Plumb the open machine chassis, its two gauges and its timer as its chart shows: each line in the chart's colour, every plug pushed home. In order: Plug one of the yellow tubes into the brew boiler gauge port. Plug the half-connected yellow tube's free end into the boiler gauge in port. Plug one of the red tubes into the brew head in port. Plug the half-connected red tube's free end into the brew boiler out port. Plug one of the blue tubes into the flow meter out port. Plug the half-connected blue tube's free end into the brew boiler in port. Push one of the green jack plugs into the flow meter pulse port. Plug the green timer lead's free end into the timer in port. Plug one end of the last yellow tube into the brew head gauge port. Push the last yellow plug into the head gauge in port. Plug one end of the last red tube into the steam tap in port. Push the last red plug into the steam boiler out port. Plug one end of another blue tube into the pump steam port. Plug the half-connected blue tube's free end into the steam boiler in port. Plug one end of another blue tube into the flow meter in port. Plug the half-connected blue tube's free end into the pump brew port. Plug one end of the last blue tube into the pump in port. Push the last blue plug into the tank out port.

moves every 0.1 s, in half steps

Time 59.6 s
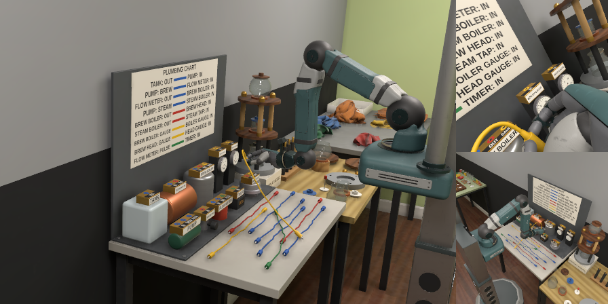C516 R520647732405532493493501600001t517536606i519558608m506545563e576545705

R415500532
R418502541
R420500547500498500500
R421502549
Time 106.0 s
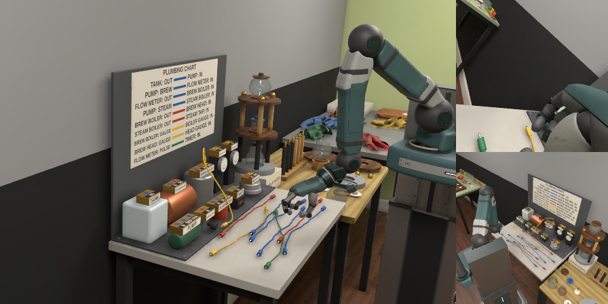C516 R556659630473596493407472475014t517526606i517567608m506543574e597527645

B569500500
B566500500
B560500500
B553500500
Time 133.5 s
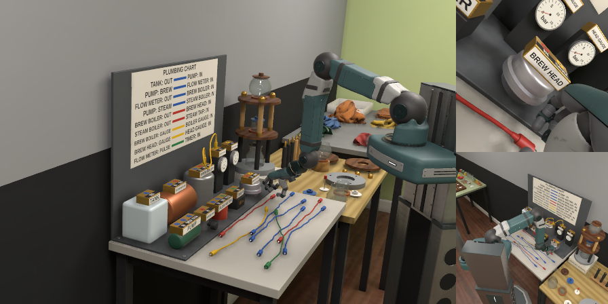C516 R557692770494598518423484562014t517527607i517567608m507544574e591557739

R494514504
R493518502
R496518500
R497516501
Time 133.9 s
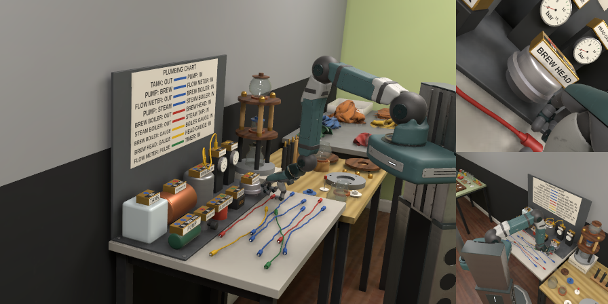C516 R556696770494598518423484562014t517527607i517567608m507544574e590560740

R500514500
R500508500
hold
Rt500499501
hold
Rt500504501i500495500
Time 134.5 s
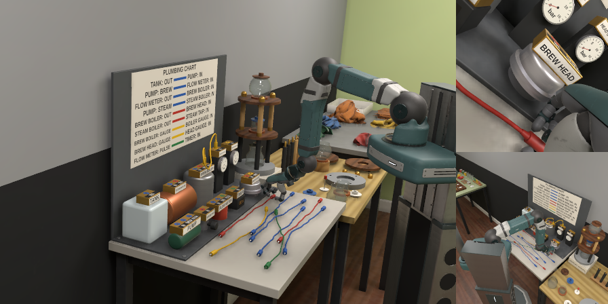C516 R556697770495598518423485562013t517528605i517567608m507544574e589561740

hold
Rt501504501i501495500
Ri501495500
Ri501495500
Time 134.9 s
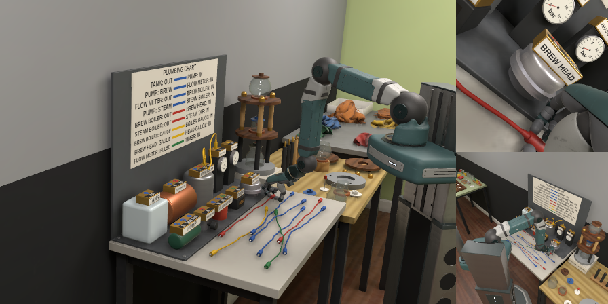C516 R556697770495598517423485562007t517531606i518561608m507544574e589561740

Rt500502501i500495500
Rt500503501i500495500
Rt501499500i500499499
Rt501501499i501497498m500500499
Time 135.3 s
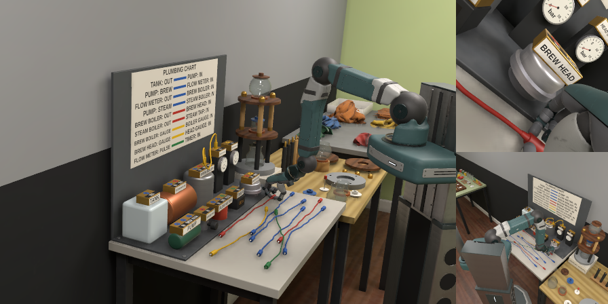C516 R556697770494598518423485562003t517533606i518558609m507544574e589561740

Rt501503498i501495496m500500497
Rt501504499i501495497
R503502499503496497500t501504499i501494497m500500497
R504502495507492494500m500500497
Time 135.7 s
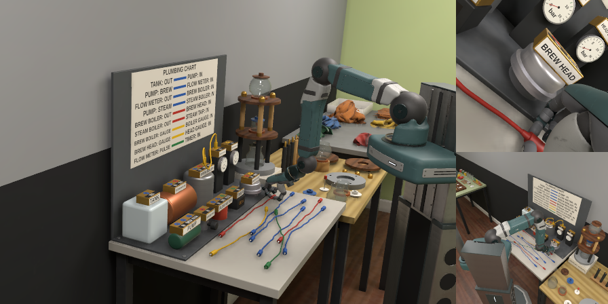C516 R556697770495598518422485561002t518534605i519558607m507544571e589561740

R505502491508486490500t500503499m500500497
R509502488511482487500m500500497
R509502486515476484500
R509504486518472481500m500500497
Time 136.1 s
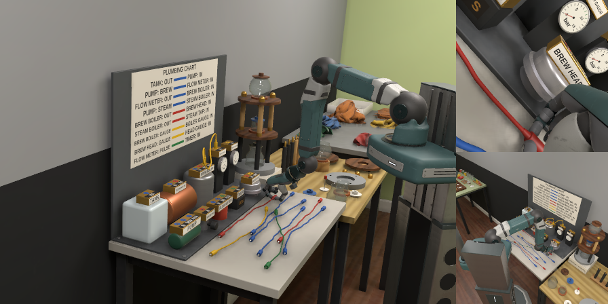C516 R557697769500597526414487550002t518535605i518558608m507544567e589561739

R509504488520472482500
R508504490522472483500t500504499i501493497m500500497
R508504490521472484500
R506504490521472484500
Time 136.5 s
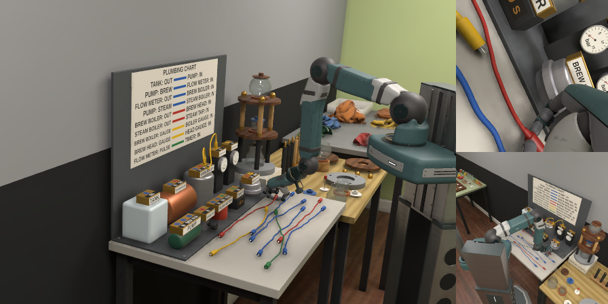C516 R558697768505591540405492530002t518535605i518558608m507544564e588561738

R506504490523474485500m500501498
R505504491522476487500
R507506494519480490500
R506506496514484490500
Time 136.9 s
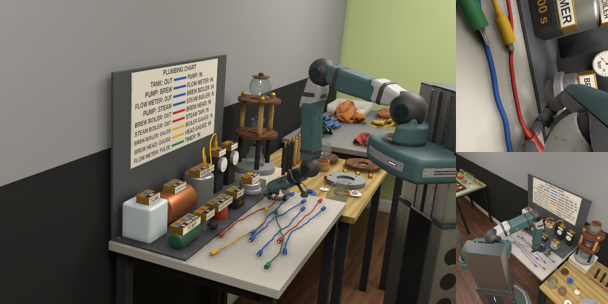C516 R559696767505584554401497513002t518535605i518558608m507545562e586562737

R506506496509488493500
R504506495506492496500
R503506497503496497500
hold
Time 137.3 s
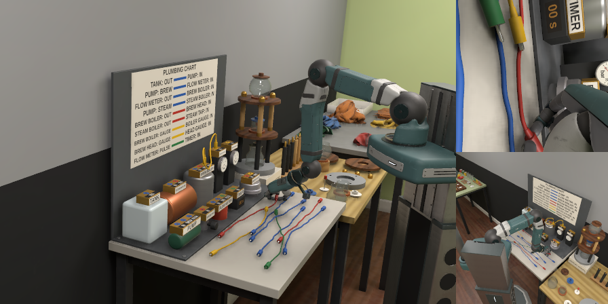C516 R559696767504581558400499508002t518535605i518558608m507545562e586563737

hold
R505490498t501509496i502488494m500500502
R507474498500502500500t502516492i504482490
R513458501498508506500t502519489i504480487m500500501
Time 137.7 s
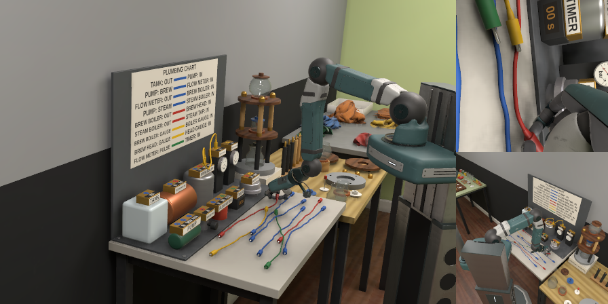C516 R560694766504581558400500508002t518534605i518557608m507545564e587560737

R523452502493516512500t502520488i505480486
R535456503487526518500m500500499
R545464504483534523500
R555470506480540529500
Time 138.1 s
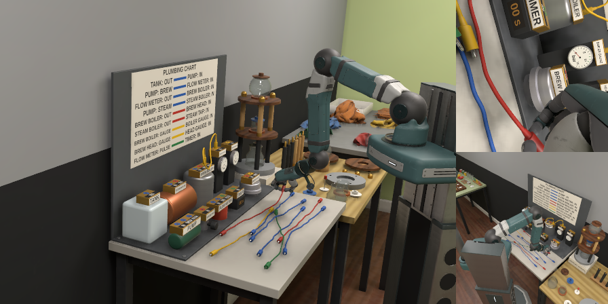C516 R566685766503586550404489525001t518535605i518557608m507545563e591553738

R562472506482542531500
R564474505481544533500
R562474505480544535500
R562474505482544536500
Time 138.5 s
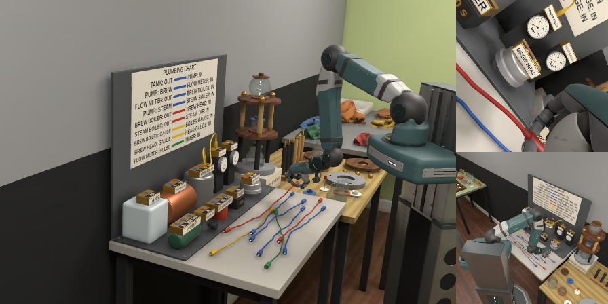C516 R578680766495592538421473556001t518535605i518557608m507545563e598550743

R561474504484544537500
R556474504483544539500
R548476503482542540500
R534476500484538543500
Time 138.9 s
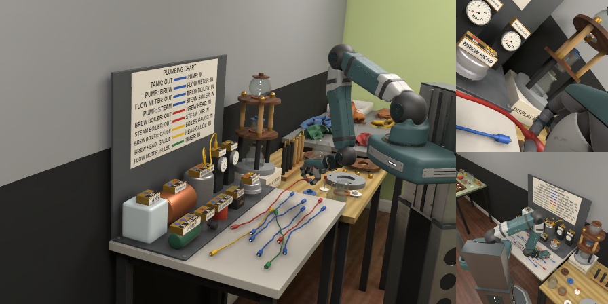C516 R589674767479593530451464580001t518535605i518557608m507545563e605549748

R516478498483534545500
R482478495480528548500
R453480495479520550500
R422484492479512550500
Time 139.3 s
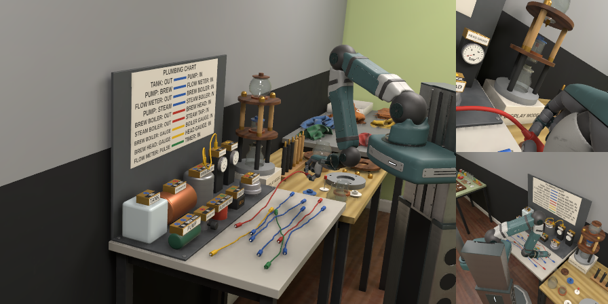C516 R585669766454586524481465592001t518535605i518557608m507545563e605550748

R404488489476506551500
R393488489474504550500
R391486488473504549500
R391486488471502549500
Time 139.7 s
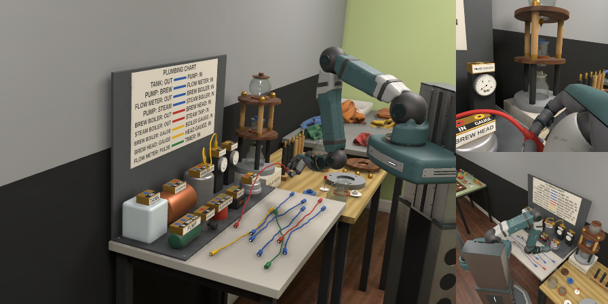C516 R563666763427568512496478597001t518535605i518557608m507545563e595552741

R393488489470502546500
R396492497470502540500
R402494505475502531500
R411496520483500521500
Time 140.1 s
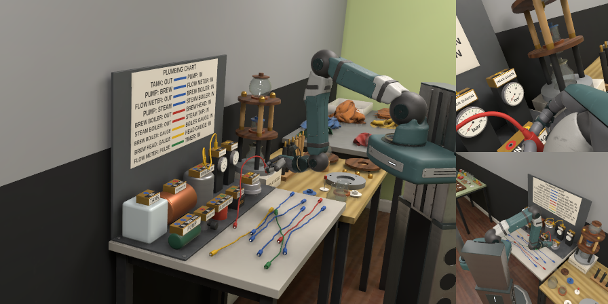C516 R541663762411546502501497600001t518535605i518557608m507545563e587555734

R424500531491500512500
R440502533496500505500
R456504530
R472508522
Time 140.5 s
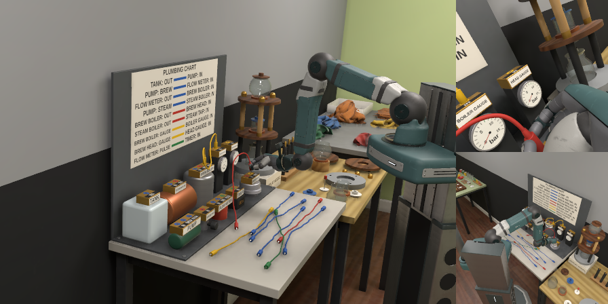C516 R528663768408540500501502600001t518535605i518557608m507545563e585557733

R485514511
R496510505
hold
R502500501
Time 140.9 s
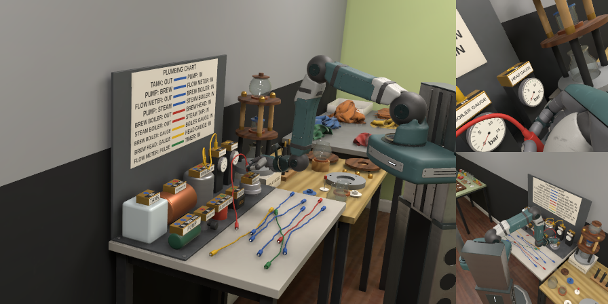C516 R526665770409540500501502600001t518535605i518557608m507545563e584559733

R500500500
hold
R500502500500502504500
R500506500500502511500
R500510500501502515500
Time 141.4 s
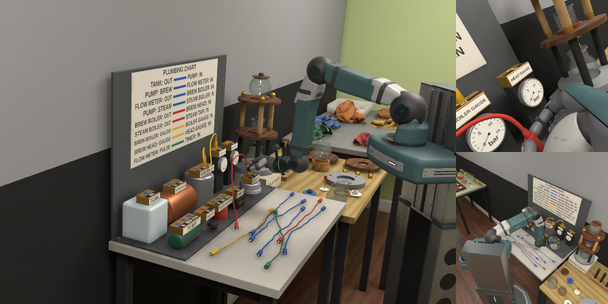C516 R526666770407537500501502600001t518535605i518557608m507545563e584561734

R498510499502502518500
R500508500502502518500
R500506500501502513500
hold
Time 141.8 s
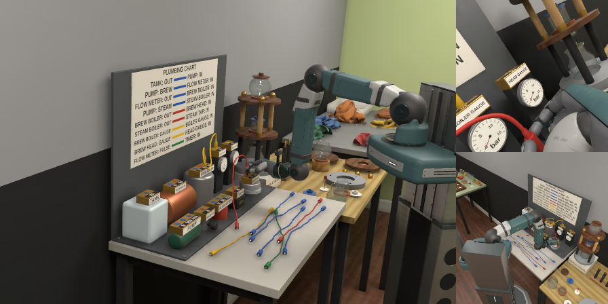C516 R525667770404527502503501600001t518535605i518557608m507545563e583568734

hold
hold
R500502500501500503500
R500504500
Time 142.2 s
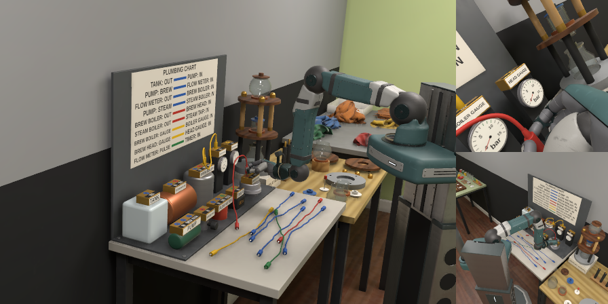C516 R525667770403525502503501600001t518535605i518557608m507545563e583569735

R500508500
R502508501
R505512498500500496500
R505516498499500491500
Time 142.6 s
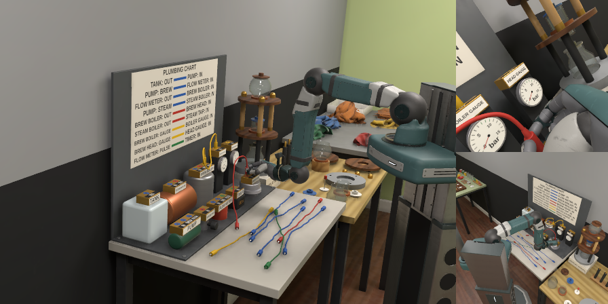C516 R525668770403525503503500600001t519535605i518557608m507545563e583570735

R503518497498498489500
R504522495499498487500
R505526493
R505530493498498493500
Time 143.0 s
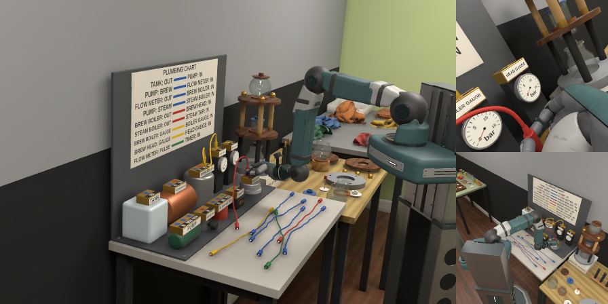C516 R526670770405532502502500600000t521536604i518557608m507545563e583569735

R502530494
R503528493498500495500
hold
hold
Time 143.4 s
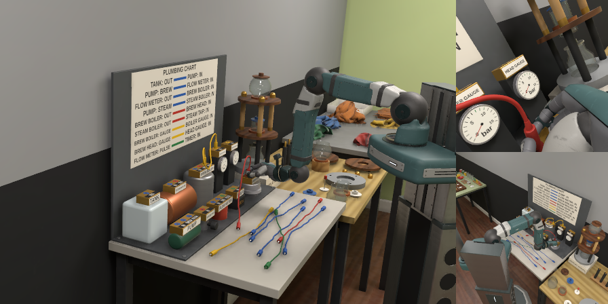C516 R526672770406534502501499600000t520536604i518557608m506544562e583570735

hold
hold
hold
R502526494
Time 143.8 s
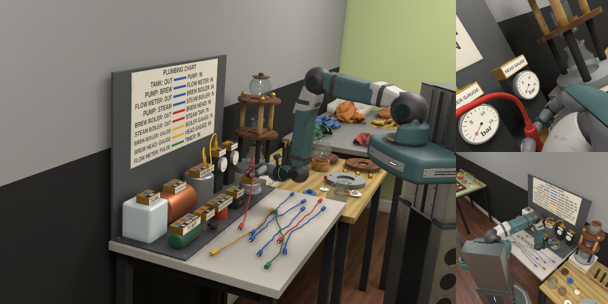C516 R526672770406534502501498600000t520536604i518557608m506544562e583570735

hold
hold
hold
hold
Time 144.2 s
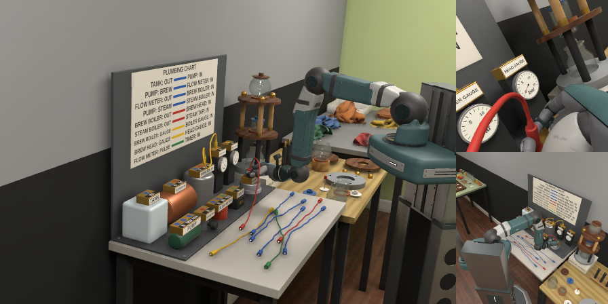C516 R526672770406535502501498600000t521536604i518557608m506544562e583570735

hold
hold
R500516494495500502500
R500508496495500507500
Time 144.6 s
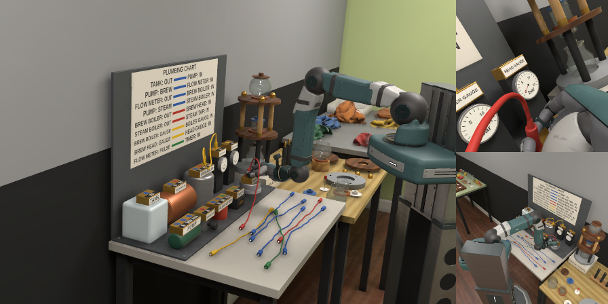C516 R526672770406534502501498600000t521536604i518557608m506544562e583570735

R500500496496502509500
R497494497496502509500
R496486499498502510500
R496480500498502510500
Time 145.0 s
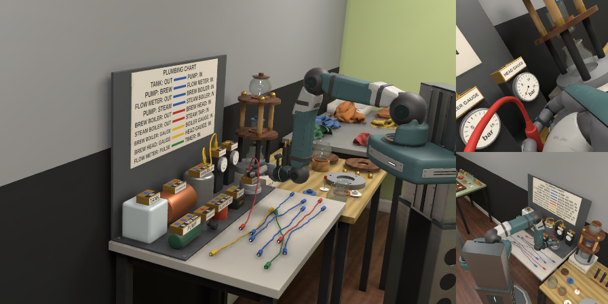C516 R526670770404529502502500600000t519536604i518557608m507545563e583570735

R496478500499500508500
R496484499500500506500t502514494i504482489m500500499
R498490499500500504500t501510497i503486492m500501498
Rt501506499i502489494
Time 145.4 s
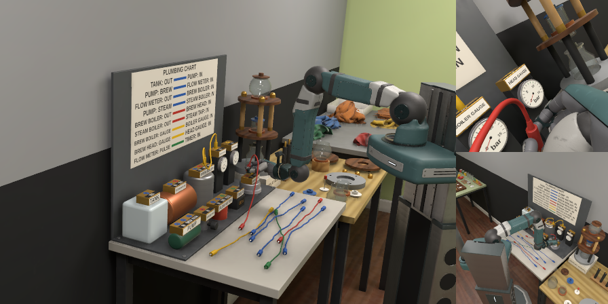C516 R525667770403525503503500600000t518536604i518557609m507545562e583569735

Rt501507498m500501500
Rm500500501
hold
hold
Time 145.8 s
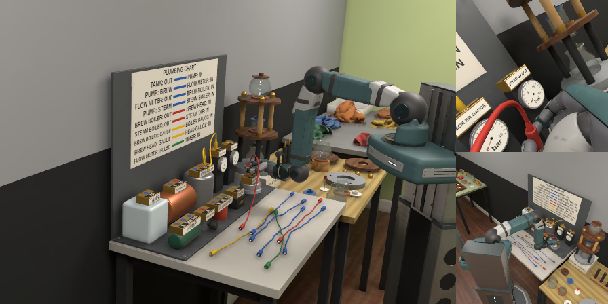C516 R525666770403524503503500600001t518535605i518557609m507546562e583569735

hold
R500502500500500496500
R500504500501498487500
R500506500502496479500
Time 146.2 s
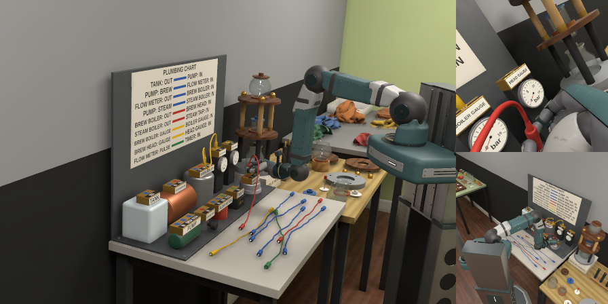C516 R525667770404528502502500600001t518535605i518557609m507546562e583567734

R501508498504494474500
R500508500504494474500
R500508500500494477500
R500506500500496483500
